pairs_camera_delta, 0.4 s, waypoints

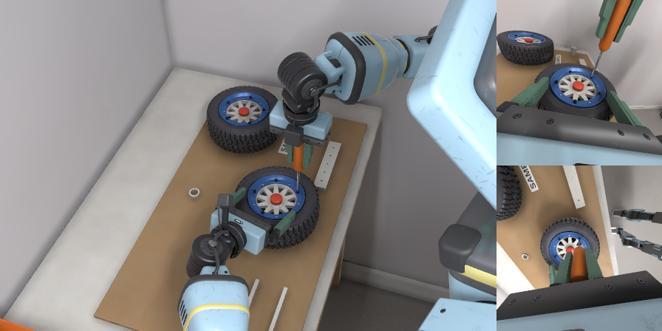R 103 -15 1223, 4 67 74, 91 29 -31, 23. L 35 82 1253, 53 -43 73, 84 38 -39, 110. Base. Camera 1078, -4 -68 -74

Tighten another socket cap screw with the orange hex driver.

R: position x=-1 y=+2 z=+3 rotation rx=+0.5 ry=+15.4 rz=+17.2 grip=-2 | L: position x=+1 y=+4 z=+3 rotation rx=-0.8 ry=+0.1 rz=+0.1 | base forward=+0 left=+0 turn_left=+0.0
